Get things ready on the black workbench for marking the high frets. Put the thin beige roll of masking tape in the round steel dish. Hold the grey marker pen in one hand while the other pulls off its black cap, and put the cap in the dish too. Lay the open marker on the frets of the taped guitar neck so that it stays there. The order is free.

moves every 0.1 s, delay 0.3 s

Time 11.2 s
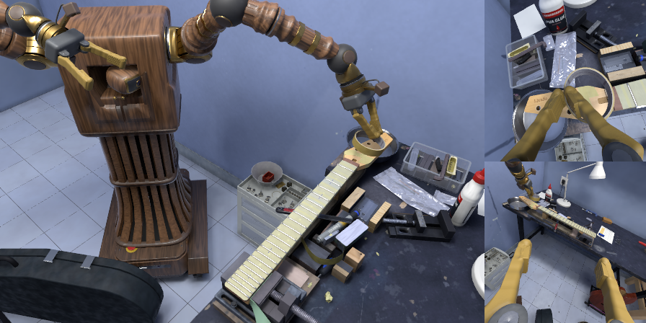C542 R427602434583540462461495408100e308570476 L589650444548580464436503423001e494575475

L517506565508495502500
L516514557507496502500
L512526540505497501500
L508537523503498500500
L506541506
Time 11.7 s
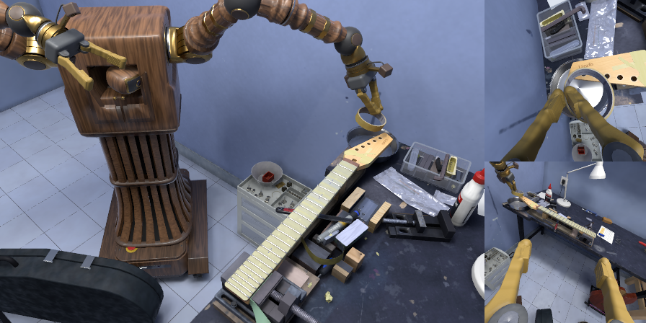C542 R427602434583540462461495408100e308570476 L597652471548585476442510419001e503574481

L506538495e513528485
L509529486
L510520482498500499500
L509514483493500496500
L506512489488500493500
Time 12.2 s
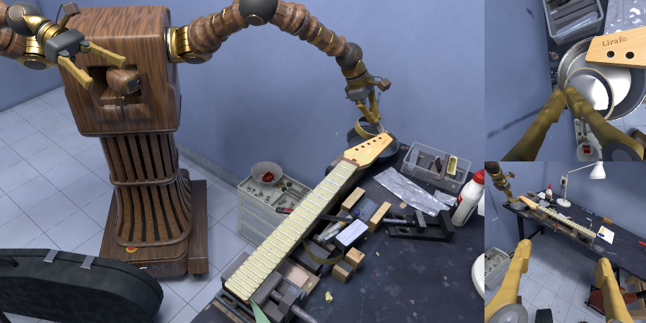C542 R427602434583540462461494408100e308570476 L601667474548585480443513419001e510581481

L503512495485500491500
L501512498484500491500
L499511500487500493500
L499508501491500495512
L500504501494500497500
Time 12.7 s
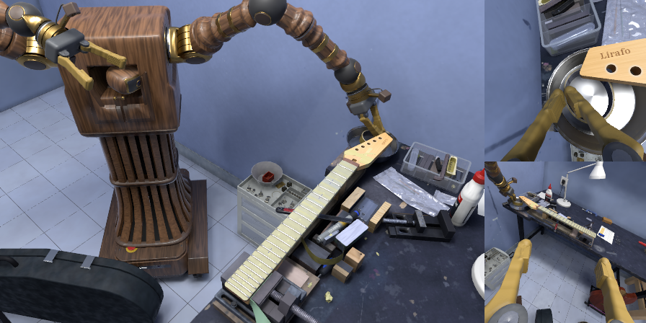C542 R427602434583540462461494408100e308570476 L604673468555577467444504417001e517580489

hold
hold
hold
hold
L499490503
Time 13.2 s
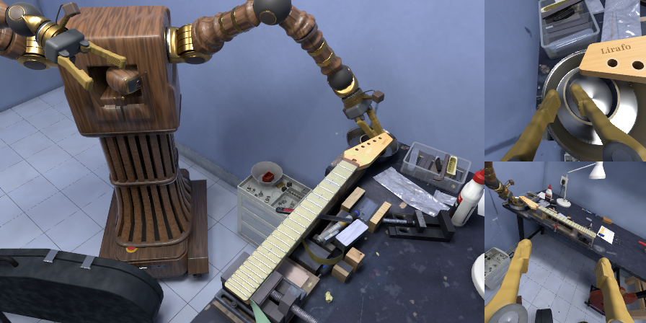C542 R427602434583540462461495408100e308570476 L604675468558571460444500417018e519582490

L499478505
L497462509
L492452512500500499516
L483452509500499499500
L473459501
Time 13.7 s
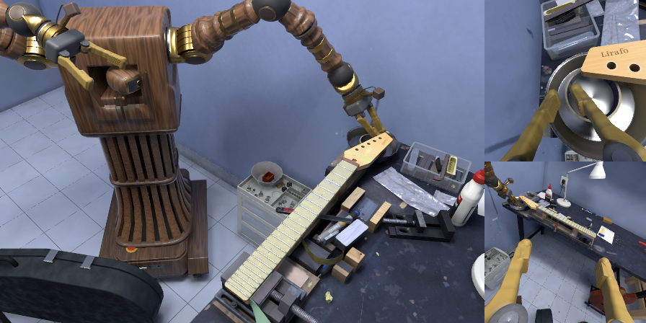C542 R427602434583540462461494408100e308570476 L604669469558571460444499417018e517577493

L462473486500498500500e459480482
L453487474500497500500e454489466
L447497466500497500500e449497456
L445501463500497500500e447502455
L445502463500497500500e445505458
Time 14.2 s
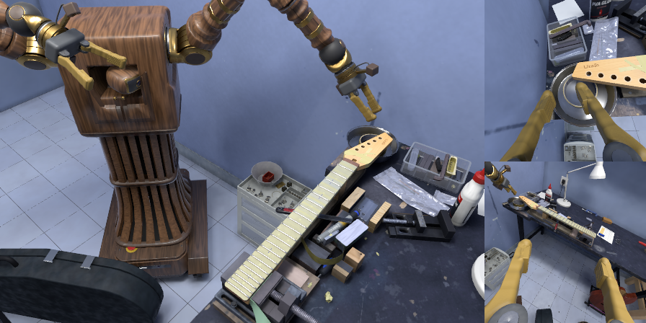C542 R427602434583541462461494408100e308570476 L592654467560570461446500416034e503565493

L445502462500497500500e444507463
L445502462500497500500e445509469
L446503461500497501500e448509476
L448505460500497502500e455509483
L450507457501496502500e465508488
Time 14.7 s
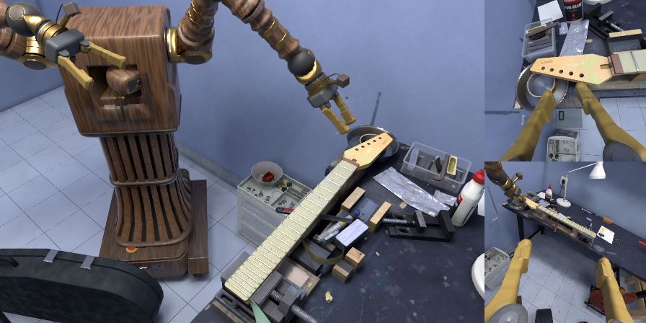C542 R427602434583541462461495408100e308570476 L569654451562570464450500413034e478565478

L453511455501496503500
L455513453502496504500
L458515451502497506500
L461517450502497506500
L462517449502496506500
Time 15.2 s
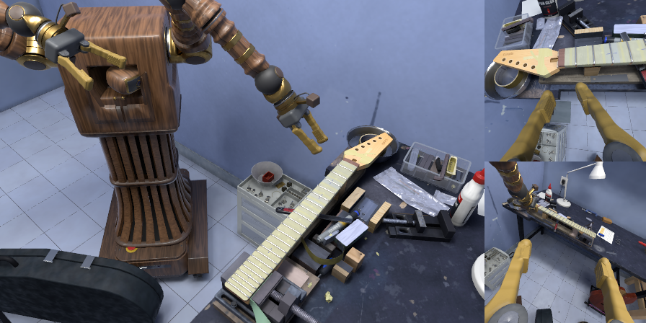C542 R427602434583540462461494408100e308570476 L548658433562572469455500410034e461567475

L462518450502496506500
L464517453502496506500
L468516458502497506500e526523480
L475512467502498505500
L482508477
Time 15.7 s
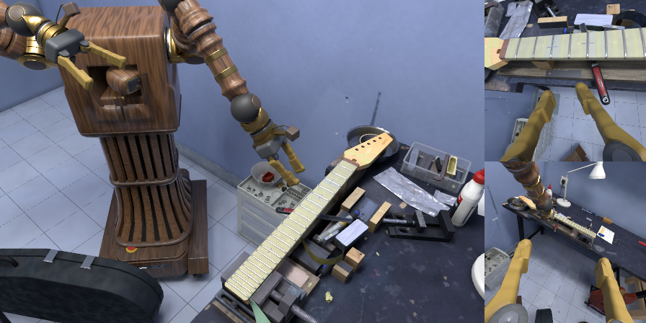C542 R427602434583540462461495408100e308570476 L531665411558578476461500408034e464570472

L490504488500499502500
L495501495
L498500499
hold
hold
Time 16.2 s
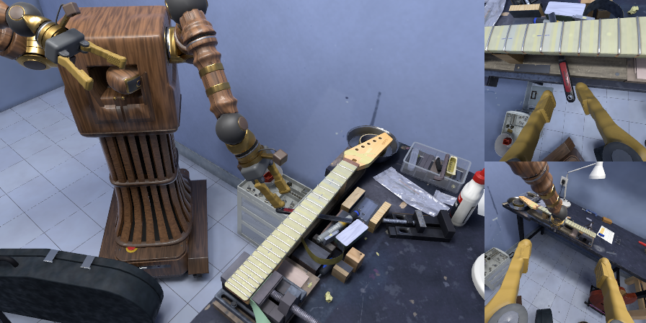C542 R427602434583540462461495408100e308570476 L524669401555581479463500407034e469573468

L502506501500501500500
L505513500500502500500
L508520499
L509522499500502500500
L507519500
L506515500
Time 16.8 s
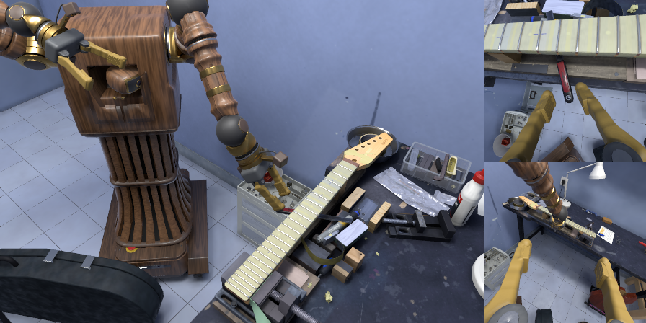C542 R427602434583540462461494408100e308570476 L525671401554581478462500407034e470576467

L503509501
hold
L500501502
L499500502500501500474
hold
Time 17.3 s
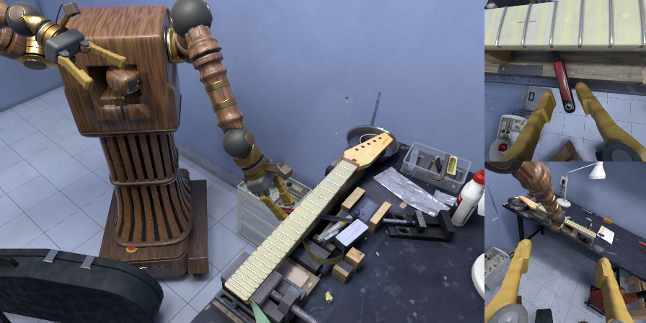C542 R427602434583540462461495408100e308570476 L528678400554581477461500408034e471580464

hold
hold
hold
hold
L500499502499500499500
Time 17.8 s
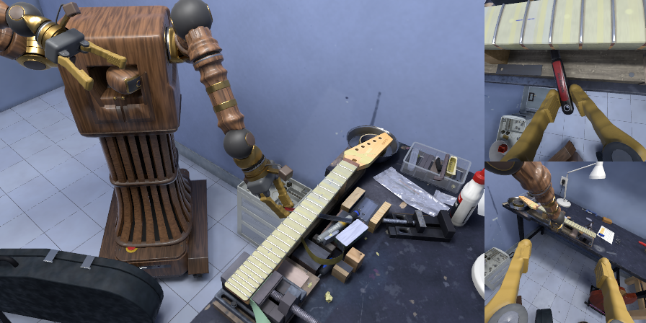C542 R427602434583540462461494408100e308570476 L528679400554581477461500408016e471580464

L504496506499500498500
L508495511499500497500
L515495520499499498500
L521497527
L524498532500498499500
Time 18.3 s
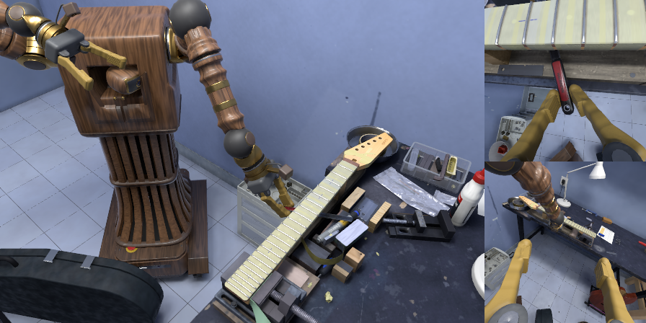C542 R427602434583540462461495408100e308570476 L529678401555580476461500408015e470579464

L524499532
L518501525501498500500
L511503515501499502514
L504503508
hold
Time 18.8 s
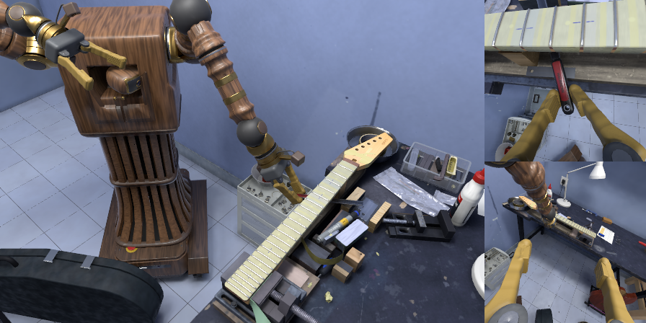C542 R427602434583540462461495408100e308570476 L538677412556580478463500407015e471577466

hold
hold
L500500501
hold
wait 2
L495488503
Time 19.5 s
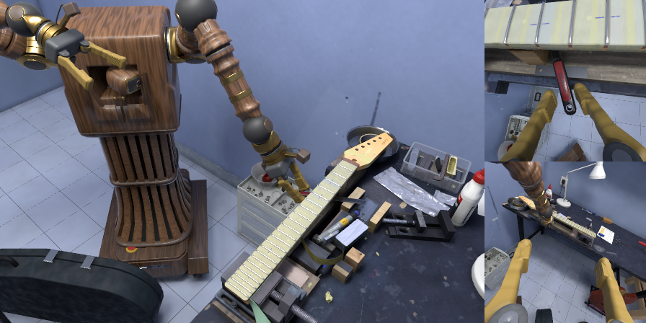C542 R427602434583540462461495408100e308570476 L539678414555581478463500407029e474577466

L493475504499501500524
L495457502496504497500
L502446497493508495500
L514446486491512497500
L524454475491514501500
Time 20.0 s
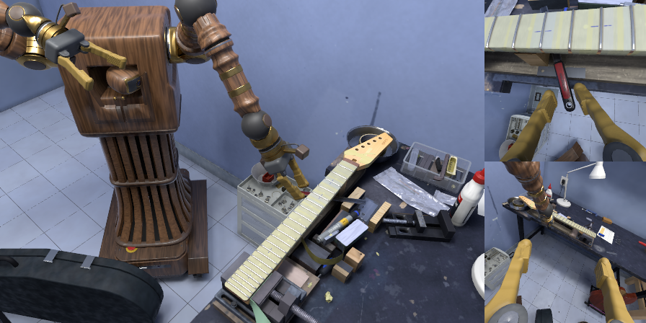C542 R427602434583540462461495408100e308570476 L538672414555580476462499408041e473572470

L534472465493514508500e589509527
L539487459495513512500
L540502463496510511500
L539512471497506508500
L531517482498503504500
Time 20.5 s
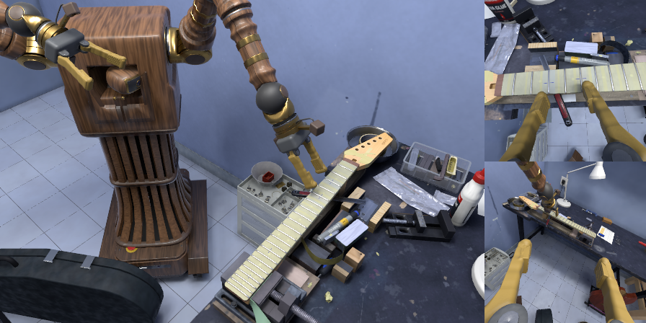C542 R427602434583540462461494408100e308570476 L547656402545579459446488417053e494567484

L522516489
L514514495
L505505498
hold
hold
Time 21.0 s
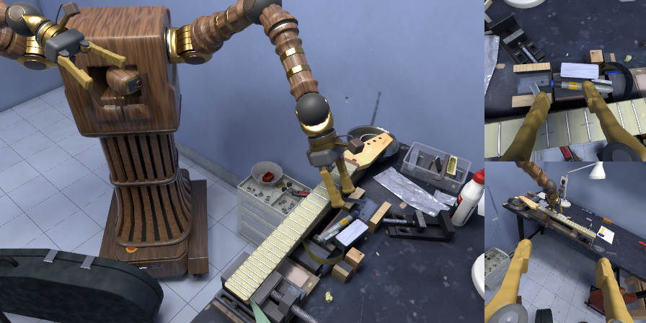C542 R427602433583541462461494408100e308570477 L560661393537581455443482420053e513581484

hold
hold
hold
L498499502
hold
hold
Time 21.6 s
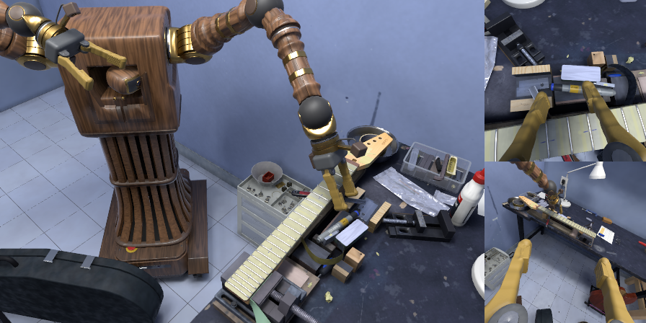C542 R427602434583540462461495408100e308570477 L560661392537581455443482420053e513581484

hold
L502501501500497497475
L506504499501493494500
L511508497502489491500
L513509496502487489500
L512511497502488490500
L508511498501491492500
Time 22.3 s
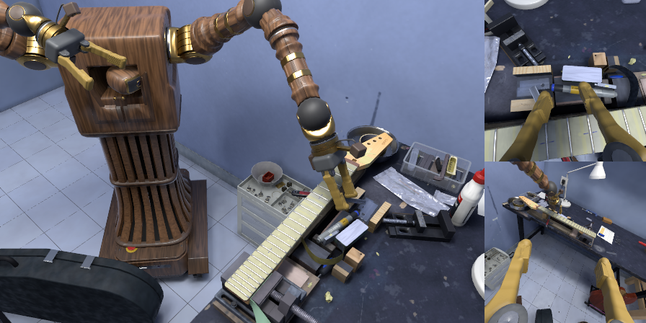C542 R427602434583540462461494408100e308570477 L561662392542580457446484417028e509582479

L504512500501494495500
L502512502
L500508503500500499500
L498505504500502502500
L497502504501507505500
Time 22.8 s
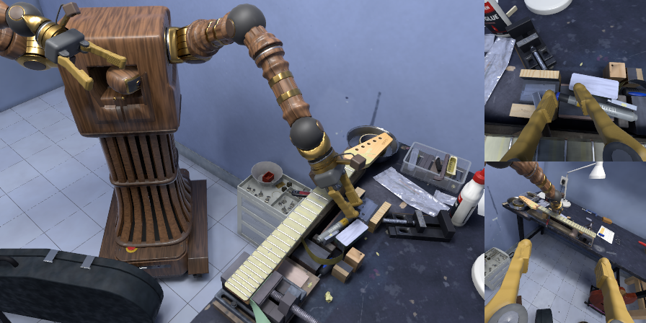C542 R427602434583540462461494408100e308570477 L565668390556575466457492410028e501587469

L497500504502512507497
L497500504503516508500
L497500504503518507497
L497500505502519506500
L497500505501519505500
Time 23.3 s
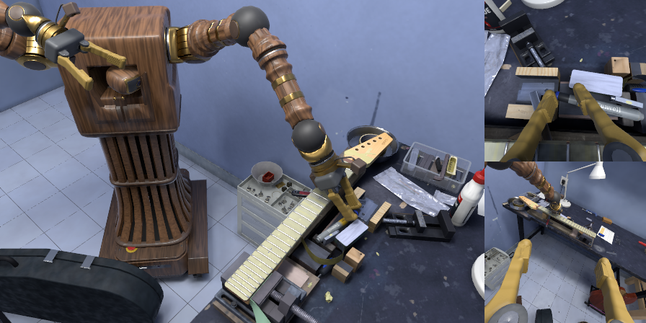C542 R427602434583540462461495408100e308570476 L565669390549579463450491414025e509588474

L497500505501520504500
L497500505499519504500
L498498504496512507500
L499497503494503509503
L499497501495494506500
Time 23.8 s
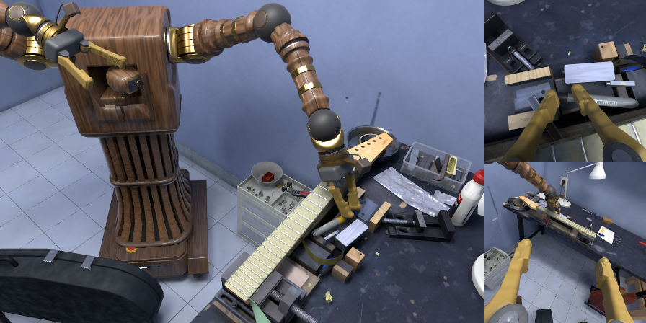C542 R427602434583540462461495408100e308570476 L564670391531583454429488430022e523592485

L499498500498488501510
L498498498501485496500
L499499498503485493500e466497458
L498498499502490494500
L498498501501495496500
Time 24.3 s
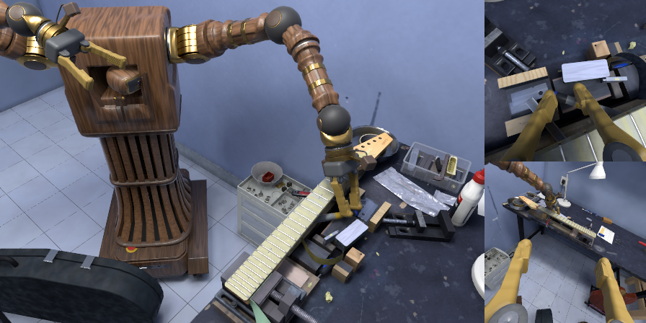C542 R427602434583540462461494408100e308570476 L564669391526583450432479430034e524592486

hold
hold
hold
L499498502
hold
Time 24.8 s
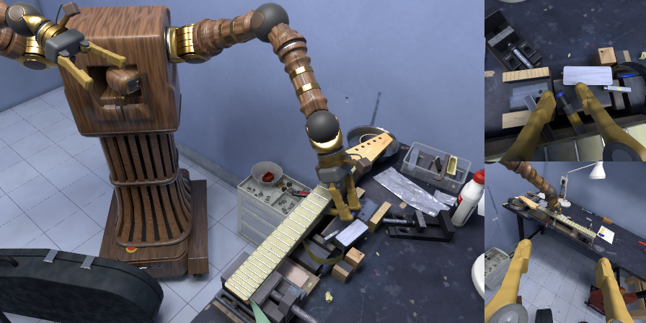C542 R427602434583540462461495408100e308570476 L564669390536582456439485422034e517589480

L500499503501501499500
L501501504503503498500
L502502505503504499497
L503503505502503501500
L504503505498500504494
L504503505494497508500
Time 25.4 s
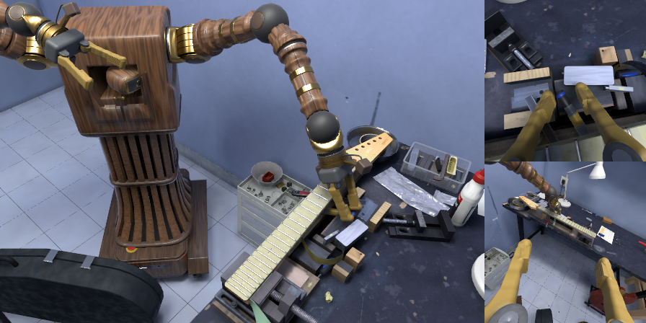C542 R427602434583540462461495408100e308570476 L564670390536583457437487423032e518590480

L504503505492494511494
L503502505491492511500
L502501505491492511500
L501500504491492510500
L501500504493493508500
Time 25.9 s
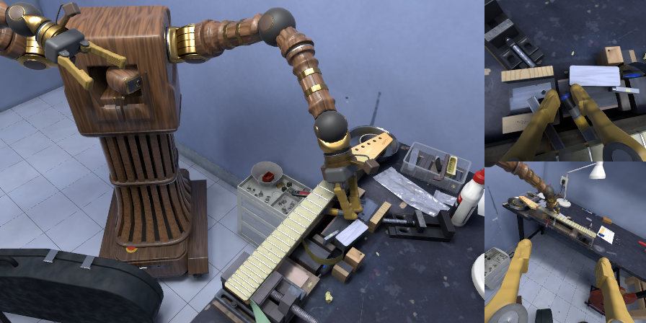C542 R427602434583540462461494408100e308570476 L566672391528583453443475422020e523594484

hold
L499499503498498502500
hold
hold
hold
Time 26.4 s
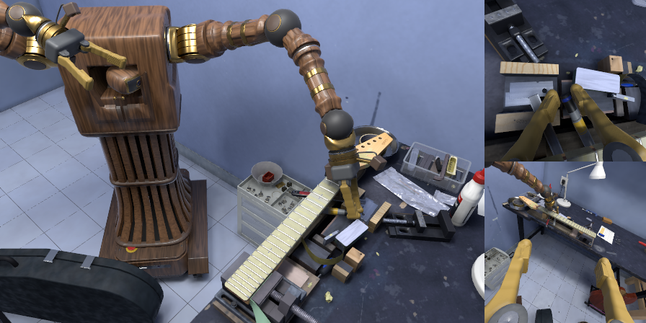C542 R427602434583540462461495408100e308570476 L567673392524582448452463420020e526595488

L498499503500500500480
hold
hold
hold
hold
hold
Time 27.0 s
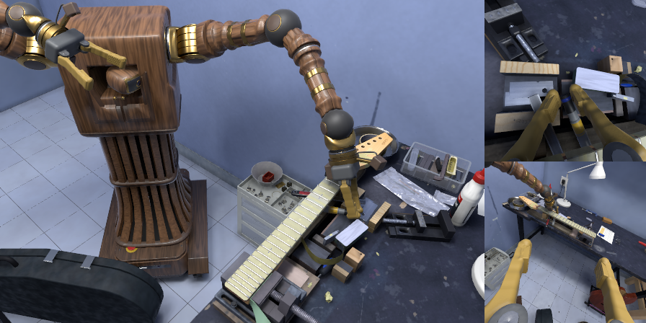C542 R427602434583540462461495408100e308570476 L567673392523582448453463420015e527596488

hold
hold
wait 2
L500498502
hold
hold
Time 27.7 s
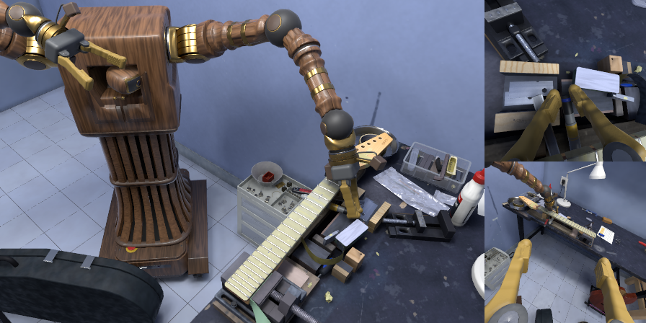C542 R427602434583540462461495408100e308570476 L567673392523582448453463420014e527596488

hold
L501493501498500496500
L503487500496500493500
L505482498494500490500
L507480497494500489500
L513478494493500488500
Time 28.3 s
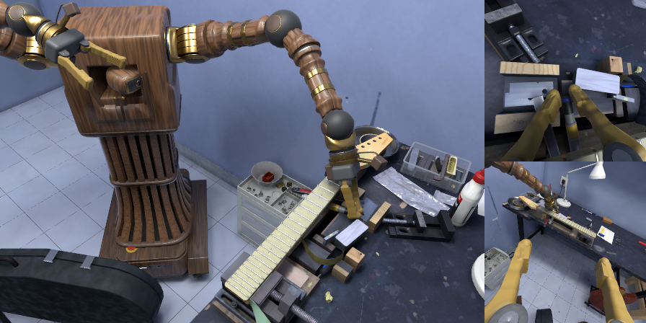C542 R427602434583540462461495408100e308570476 L568672391525581447452463421014e526594488

L518476491492500486500
L522473488491500484500
L523469487490500483500
L522464487489500482500
L521458488488500481500
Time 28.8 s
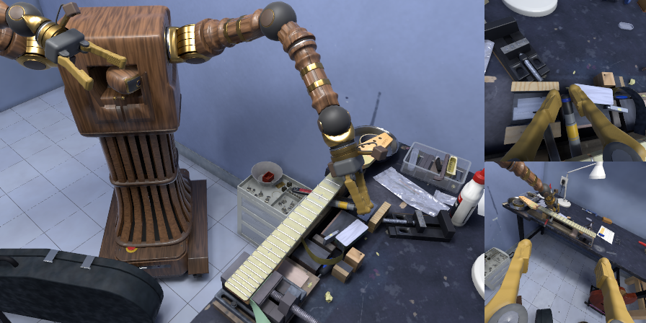C542 R427602434583540462461494408100e308570476 L573664388538570439446463424014e521589484

L516450490489500481500
L511446492490500483500
L507452495492500486500
L505464498494500490500
L502479500
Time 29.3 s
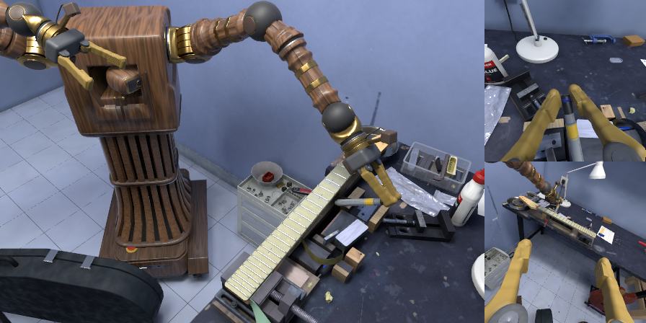C542 R427602434583540462461494408100e308570476 L583648382553548430437466430014e507585474

hold
L499497502
hold
hold
hold
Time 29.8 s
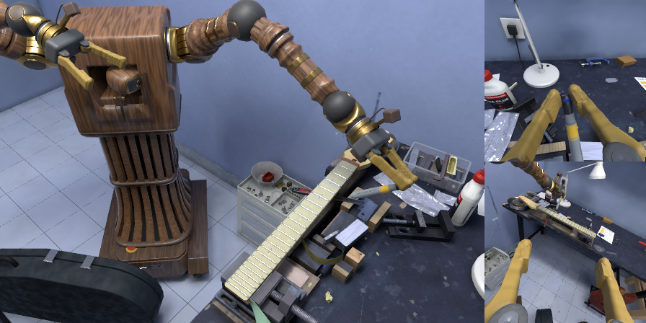C542 R427602434583540462461494408100e308570476 L585636380557537427433469432014e502584472

hold
hold
L497501502
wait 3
L489496509e495503495
L479491516e483491496
L464485523500501501500e470478500
